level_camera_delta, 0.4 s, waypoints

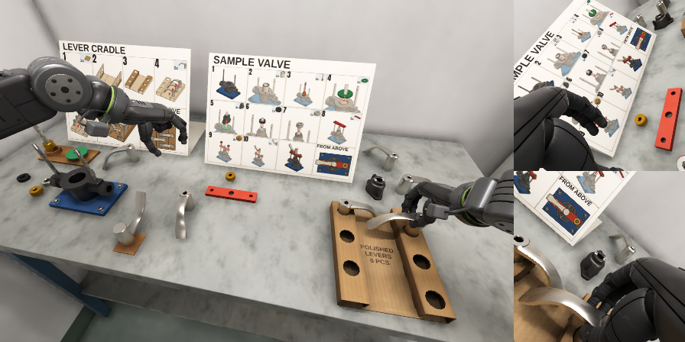R 311 391 278, -7 100 4, 14 -3 99, 16, tips 13 24 104, 20 52 105, 5 53 105, -9 35 48, -18 35 44. L -186 306 403, 11 99 9, -77 14 -62, 44, tips 13 -11 105, 20 -67 105, 6 -67 105, -8 -33 55, -18 -33 50. Base. Camera 1348, 0 69 72, 100 0 0

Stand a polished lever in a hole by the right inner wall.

R501520499500500500485t501507498i499497499m500497499r500500500l500500500 L500500500500500500499t500500500i500500500m500500500l500500500 B500500500
